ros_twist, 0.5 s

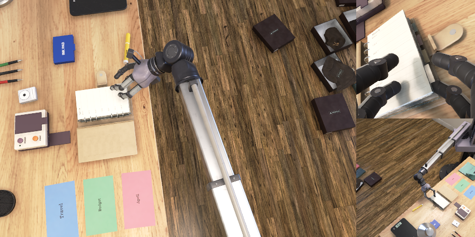R 494 924 56, -58 57 -58, 81 46 -36, 36, tips 18 -26 147, 18 26 147, -18 26 147, -18 -26 146. Camera 272 518 973, 25 18 -95, 59 -81 0

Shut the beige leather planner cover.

twist: {linear: {x: -0.015, y: -0.081, z: 0.043}, angular: {x: 0.41, y: -0.13, z: 0.23}}
gripper: {position: 0.036}
thumb: {thumb_x: 0.000, thumb_y: 0.000, thumb_z: 0.000}
index: {index_x: 0.000, index_y: 0.000, index_z: 0.000}
middle: {middle_x: 0.000, middle_y: 0.000, middle_z: 0.000}
ring: {ring_x: 0.000, ring_y: 0.000, ring_z: 0.000}
